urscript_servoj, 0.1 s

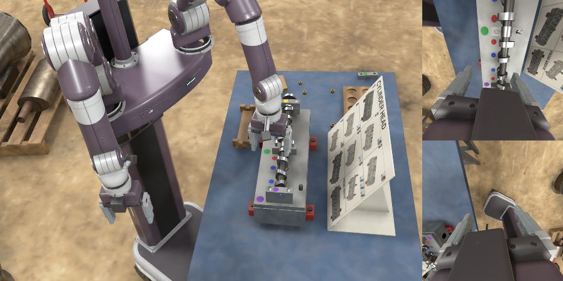R joints 33 16 41 116 1 7 18, 283 -334 231, 1 0 -100, -79 -61 0, 94. L joints -15 35 25 98 0 21 127, 429 87 223, 1 0 -100, 93 35 1, 88. Torso joints 905. Base. Camera 1013 -668 1196, -53 48 -69, 75 65 -12
servoj([0.5808, 0.2730, 0.7184, 2.0245, 0.0248, 0.1184, 0.3119]) # right
rq_move(0) # right
servoj([-0.2701, 0.6193, 0.4343, 1.7110, -0.0061, 0.3672, 2.2093]) # left
rq_move(16) # left
set_torso([0.905])
set_base([0.000, 0.000, 0.0000])

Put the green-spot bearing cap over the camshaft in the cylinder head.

servoj([0.5798, 0.2728, 0.7201, 2.0234, 0.0207, 0.1173, 0.3173]) # right
servoj([-0.1949, 0.5202, 0.5082, 1.8660, -0.0103, 0.2465, 2.0240]) # left
